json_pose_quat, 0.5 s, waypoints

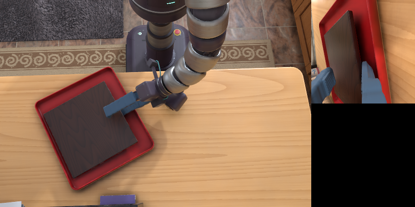R 561 -163 24, 18 -75 -64, -30 57 -76, 60. Camera 854 -54 986, -31 1 -95, 4 100 0
{"arm": {"position": [0.561, -0.163, 0.024], "rotation": [0.017, -0.177, 0.887, -0.426], "gripper": 0.060}}

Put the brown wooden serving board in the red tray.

{"arm": {"position": [0.553, -0.148, 0.025], "rotation": [-0.014, -0.199, 0.930, -0.308]}}
